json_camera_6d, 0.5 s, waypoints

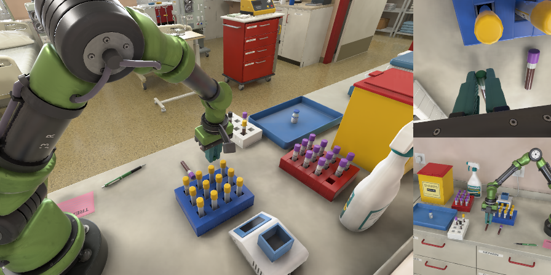R 18 54 646, -2 68 73, -84 38 -38, 15. Camera 477, -5 -79 -61
{"arm": {"position": [0.018, 0.054, 0.646], "rotation": [0.535, 0.626, -0.567, -0.845, 0.381, -0.375], "gripper": 0.015}}

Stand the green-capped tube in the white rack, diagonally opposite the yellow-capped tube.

{"arm": {"position": [0.031, -0.040, 0.681], "rotation": [0.620, 0.123, -0.775, -0.683, 0.570, -0.456], "gripper": 0.011}}
